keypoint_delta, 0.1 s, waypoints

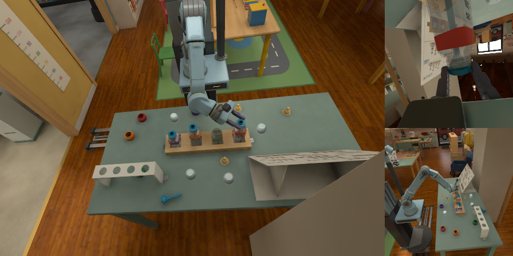R 102 646 433, 80 38 -46, 49 1 87, 37. Base. Camera 806, -11 82 56, 99 13 0

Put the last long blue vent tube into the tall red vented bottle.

R500501500495497490505499510 B500499500
